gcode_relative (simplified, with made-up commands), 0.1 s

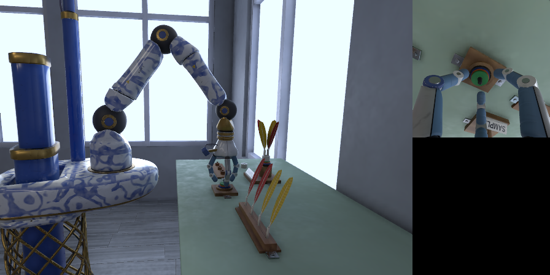R 440 -141 46, 1 1 -100, 25 97 1, 52, tips 0 -34 147, 30 17 147, -30 17 146. Base. Camera 35 -977 345, 36 92 -16, 93 -37 2

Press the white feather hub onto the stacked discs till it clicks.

G91 G1 X0.1 Y0.0 Z1.8 A0.0 B0.0 C0.0 S53.5
